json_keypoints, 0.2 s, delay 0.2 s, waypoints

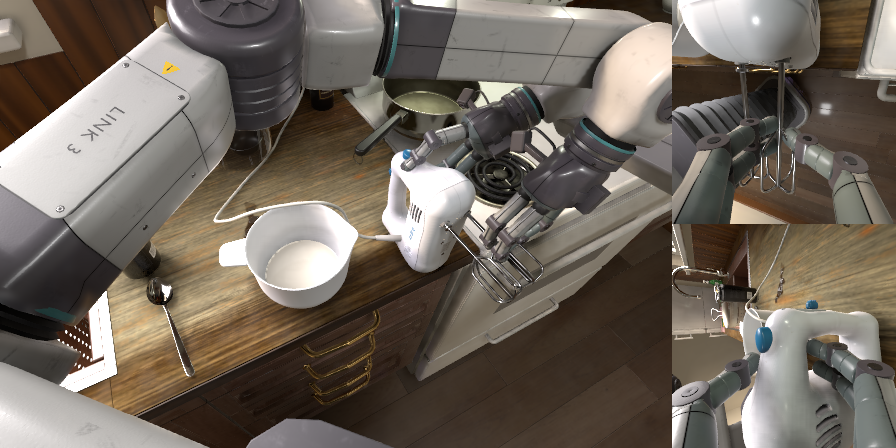R 537 44 1069, -43 72 -54, 41 -38 -83, 46, tips 0 -30 145, 12 29 147, -12 36 146. L 438 -92 1066, -22 26 -94, 66 -67 -34, 2, tips 0 7 144, 12 -12 146, -12 -11 146. Camera 105 24 1481, 57 21 -79, 32 -95 -2
{"right": {"points": [588.4, -42.7, 1134.5, 522.9, 56.2, 1096.7, 550.1, 31.2, 1042.0], "thumb": [0.0, -30.3, 144.8], "index": [11.5, 29.2, 146.5], "middle": [-11.5, 36.3, 146.3]}, "left": {"points": [465.2, -123.0, 1178.4, 445.5, -99.3, 1062.0, 431.2, -84.5, 1069.5], "thumb": [0.0, 7.3, 144.3], "index": [11.5, -12.1, 146.2], "middle": [-11.5, -11.4, 145.9]}}

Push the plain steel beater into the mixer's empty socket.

{"right": {"points": [590.1, -42.1, 1134.3, 528.2, 54.3, 1090.3, 548.8, 34.2, 1047.5], "thumb": [0.0, 0.5, 132.9], "index": [11.5, 2.7, 138.3], "middle": [-11.5, 11.6, 140.3]}, "left": {"points": [464.2, -124.0, 1177.9, 444.1, -99.8, 1061.7, 430.6, -85.9, 1068.7], "thumb": [0.0, -19.4, 127.5], "index": [11.5, 11.1, 134.7], "middle": [-11.5, 11.3, 134.5]}}
